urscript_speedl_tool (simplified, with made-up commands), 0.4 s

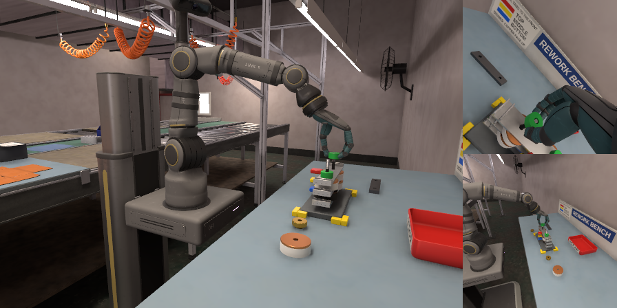R 266 136 722, 0 100 0, 88 0 -47, 21, tips 13 20 105, 18 54 105, 4 54 105. Base. Camera 258, 0 19 98, 100 0 0

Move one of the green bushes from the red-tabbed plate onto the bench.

speedl(in_tool([0.113, 0.025, -0.013, 0.00, 0.00, 0.00]), a=5)
rq_move(236)
set_thumb([0.000, 0.002, -0.002])
set_index([0.000, -0.002, -0.001])
set_middle([0.002, -0.003, 0.000])
set_base([0.000, 0.000, 0.000])
